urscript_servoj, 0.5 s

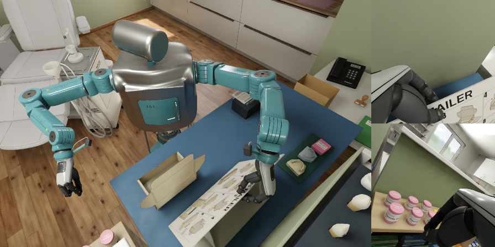R joints 102 75 -91 122 46 -50 69, 562 -301 141, 34 16 -93, 94 -6 34, 0, tips 14 39 125, 18 50 125, 6 43 73. L joints 122 42 -98 62 101 -72 71, 666 279 256, 5 -62 -78, -77 -53 37, 6, tips 13 -35 124, 18 -56 124, 1 -55 125. Torso joints 259. Base. Camera 893 126 898, -63 0 -77, 7 100 -6
servoj([1.7823, 1.3105, -1.5944, 2.1258, 0.8002, -0.8772, 1.2017]) # right
rq_move(255) # right
set_thumb([0.014, 0.039, 0.125]) # right
set_index([0.018, 0.050, 0.125]) # right
set_middle([0.006, 0.043, 0.073]) # right
servoj([2.1301, 0.7330, -1.7046, 1.0847, 1.7599, -1.2626, 1.2428]) # left
rq_move(240) # left
set_thumb([0.013, -0.035, 0.124]) # left
set_index([0.018, -0.056, 0.124]) # left
set_middle([0.001, -0.055, 0.125]) # left
set_torso([0.259])
set_base([0.000, 0.000, 0.0000])

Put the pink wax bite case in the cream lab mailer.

set_thumb([0.015, 0.043, 0.124]) # right
set_index([0.017, 0.052, 0.125]) # right
rq_move(80) # left
set_thumb([0.015, -0.003, 0.124]) # left
set_index([0.021, -0.090, 0.125]) # left
set_middle([0.004, -0.088, 0.125]) # left
